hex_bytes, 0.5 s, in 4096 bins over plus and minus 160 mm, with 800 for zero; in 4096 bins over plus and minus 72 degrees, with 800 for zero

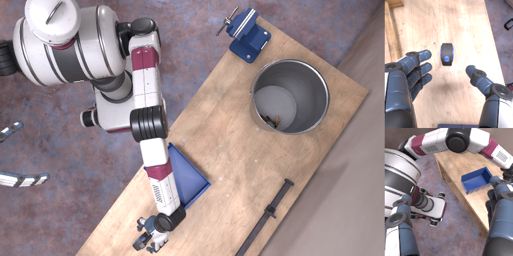R -403 791 26, 68 64 34, 44 1 -90, 126, tips 0 -75 145, 23 74 147, 0 74 147, -23 74 147. L -162 1218 -272, -44 78 -44, -67 4 74, 57, tips 0 38 145, 23 -37 146, 0 -37 147, -23 -37 147. Camera 2251, 1 99 11, 100 -1 0

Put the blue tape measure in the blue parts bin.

80080080080080080000080080080080080080080080080080080080085B7DE8BC7FC80279F8C7800800800800800800800800800800800800
